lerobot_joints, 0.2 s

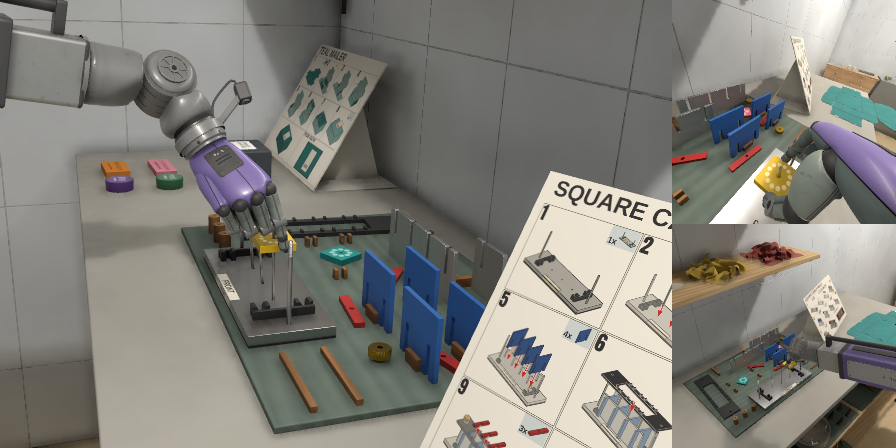R joints -2 80 61 -40 -60 109, 692 -76 915, 41 7 -91, 11 -99 -3, 23, tips 16 16 122, 15 74 123, 7 33 70, -8 29 65, -17 31 57. Torso joints 690. Base. Camera 358 -901 1229, 43 84 -32, 90 -44 4
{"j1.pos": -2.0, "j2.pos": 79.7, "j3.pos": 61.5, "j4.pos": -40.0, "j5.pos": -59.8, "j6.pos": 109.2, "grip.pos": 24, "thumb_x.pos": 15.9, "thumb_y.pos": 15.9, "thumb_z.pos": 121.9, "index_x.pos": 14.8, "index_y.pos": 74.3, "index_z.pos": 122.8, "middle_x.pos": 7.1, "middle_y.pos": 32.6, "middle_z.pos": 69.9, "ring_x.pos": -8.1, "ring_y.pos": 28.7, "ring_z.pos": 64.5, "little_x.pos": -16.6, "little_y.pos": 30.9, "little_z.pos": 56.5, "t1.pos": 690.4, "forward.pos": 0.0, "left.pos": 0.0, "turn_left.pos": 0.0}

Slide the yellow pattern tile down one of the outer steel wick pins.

{"j1.pos": -1.8, "j2.pos": 77.5, "j3.pos": 65.7, "j4.pos": -40.5, "j5.pos": -57.8, "j6.pos": 110.6, "grip.pos": 8, "thumb_x.pos": 16.8, "thumb_y.pos": 29.9, "thumb_z.pos": 119.1, "index_x.pos": 16.1, "index_y.pos": 60.5, "index_z.pos": 121.0, "middle_x.pos": 7.1, "middle_y.pos": 32.6, "middle_z.pos": 69.9, "ring_x.pos": -8.6, "ring_y.pos": 29.1, "ring_z.pos": 62.7, "little_x.pos": -15.8, "little_y.pos": 31.0, "little_z.pos": 57.6, "t1.pos": 690.4, "forward.pos": 0.0, "left.pos": 0.0, "turn_left.pos": 0.0}
